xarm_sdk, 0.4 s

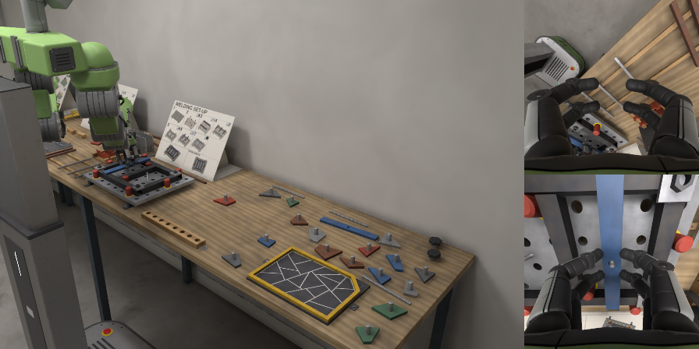R 431 253 75, -1 0 -100, 2 100 0, 22, tips 19 -18 146, 18 19 146, -18 19 146, -18 -19 146. L 277 553 154, 0 0 -100, 70 71 0, 33, tips 18 25 130, 18 -24 131, -18 -24 131, -18 25 130. Base. Camera -615 -1418 873, 69 59 -41, 65 -76 0
right.set_servo_cartesian([431.3, 252.8, 75.5, -179.9, -0.5, 178.8])
right.set_gripper_position(147)
right.move_thumb(18.8, -18.4, 145.7)
right.move_index(18.4, 19.3, 145.7)
right.move_middle(-18.4, 19.1, 145.7)
right.move_ring(-18.4, -18.7, 145.7)
left.set_servo_cartesian([276.7, 552.6, 153.9, -179.9, 0.2, 135.3])
left.set_gripper_position(224)
left.move_thumb(18.2, 25.0, 130.4)
left.move_index(18.4, -24.2, 130.9)
left.move_middle(-18.4, -24.1, 130.6)
left.move_ring(-18.4, 24.9, 130.5)
base.move(0.0, 0.0, 0.0)

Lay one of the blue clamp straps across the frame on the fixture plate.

right.set_servo_cartesian([431.3, 253.2, 84.4, -179.9, -0.4, 178.7])
right.set_gripper_position(47)
right.move_thumb(18.7, 0.8, 136.7)
right.move_index(18.4, -9.6, 131.6)
right.move_middle(-18.4, -9.8, 131.6)
right.move_ring(-18.4, 10.1, 131.7)
left.set_servo_cartesian([276.5, 552.5, 153.9, -179.9, 0.1, 135.3])
left.set_gripper_position(223)
left.move_thumb(18.2, 25.2, 130.5)
left.move_index(18.4, -24.3, 130.8)
left.move_middle(-18.4, -24.2, 130.6)
left.move_ring(-18.4, 24.7, 130.4)
base.move(0.0, 0.1, 0.0)
